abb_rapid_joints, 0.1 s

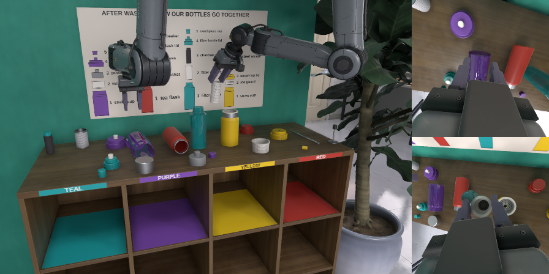R joints -4 15 -35 120 -6 -71 28, 424 -31 1187, 54 28 -79, 34 -93 -9, 44. L joints 3 2 14 95 -42 -84 32, 477 300 1087, 22 1 -97, 6 -100 0, 43. Torso joints 767. Base. Camera -744 362 1354, 91 -27 -32, -29 -96 0
T_ROB_R: MoveAbsJ [-4.3,15.0,-35.0,119.8,-6.2,-70.6,27.8], vmax, fine, tool0;
T_ROB_R: g_MoveTo 43.6;
T_ROB_L: MoveAbsJ [2.7,2.5,13.6,95.2,-42.1,-84.1,32.2], vmax, fine, tool0;
T_ROB_L: g_MoveTo 42.8;
Set_torso [767.4];
Set_base [0.0,0.0,0.0];

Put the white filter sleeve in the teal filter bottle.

T_ROB_R: MoveAbsJ [0.9,8.2,-36.3,112.8,-14.1,-72.9,23.0], vmax, fine, tool0;
T_ROB_R: g_MoveTo 33.6;
T_ROB_L: MoveAbsJ [3.7,7.4,16.3,89.9,-41.2,-78.8,34.8], vmax, fine, tool0;
Set_base [-0.1,0.1,0.0];
